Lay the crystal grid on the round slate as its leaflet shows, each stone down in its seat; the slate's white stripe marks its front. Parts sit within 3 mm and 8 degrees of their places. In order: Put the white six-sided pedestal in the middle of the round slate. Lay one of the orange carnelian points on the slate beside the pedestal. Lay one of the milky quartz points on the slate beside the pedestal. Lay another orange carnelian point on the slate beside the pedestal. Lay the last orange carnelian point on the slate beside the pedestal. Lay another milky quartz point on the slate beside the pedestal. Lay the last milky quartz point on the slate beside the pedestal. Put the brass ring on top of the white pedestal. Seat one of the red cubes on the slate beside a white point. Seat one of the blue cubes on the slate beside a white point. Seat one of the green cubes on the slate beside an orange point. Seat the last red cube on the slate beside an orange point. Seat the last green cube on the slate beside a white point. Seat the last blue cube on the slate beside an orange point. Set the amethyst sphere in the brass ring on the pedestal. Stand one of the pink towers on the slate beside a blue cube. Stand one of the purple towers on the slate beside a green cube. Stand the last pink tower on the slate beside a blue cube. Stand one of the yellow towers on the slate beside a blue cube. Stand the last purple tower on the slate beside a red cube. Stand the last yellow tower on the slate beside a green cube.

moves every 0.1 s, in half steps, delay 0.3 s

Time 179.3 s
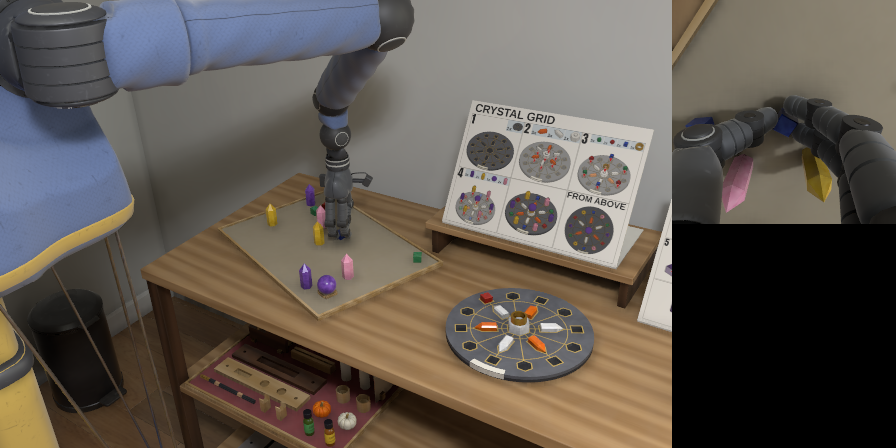C529 R487739669500600500471500404008t500483676i515508677m485519678e512584587

Ri500499500m500490497
hold
R497490500
R497480498
R503462490
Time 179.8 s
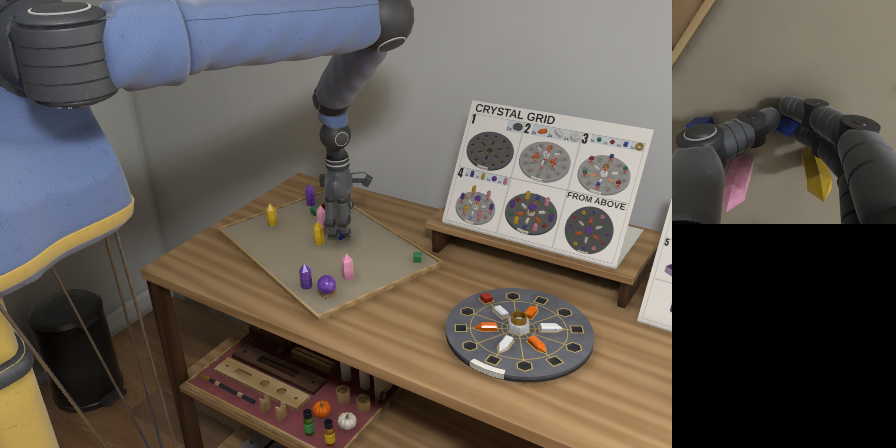C529 R487738669500600500471500404005t500485676i515505676m485520679e512584587

R509446477
R520438455500504500500e530454455
R531438434500510500500e540454435
R542440416499516502500e548458418
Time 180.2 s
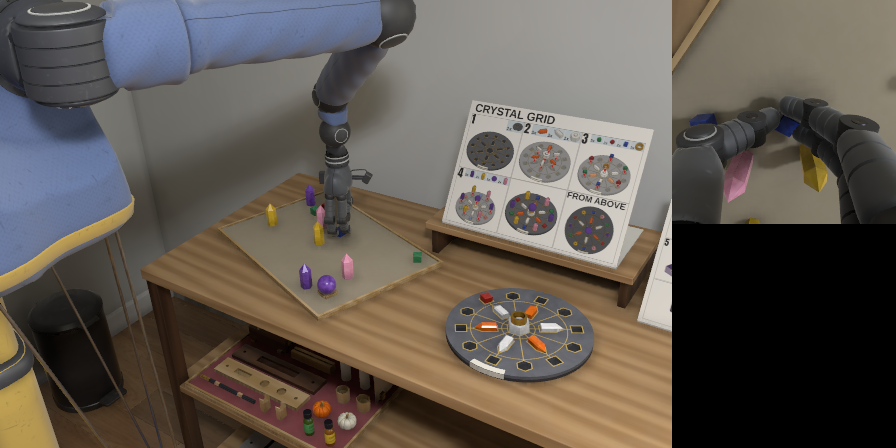C529 R488735668500600500471500404005t500485676i515504676m485520679e514581585

R545450409499522502500
R548458404497528500500
R550468402497530500500
R548474404497534500500e535488399
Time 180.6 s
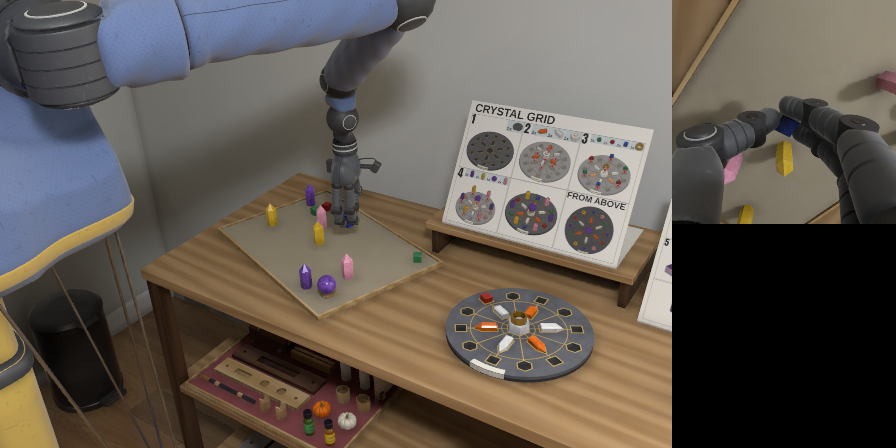C529 R494722655500600501465501406005t500485676i515504676m485520679e522571571

R548482404498536499500e530496398
R548488408498538499500
R549492410499540502500e524532386
R545500412499540502500
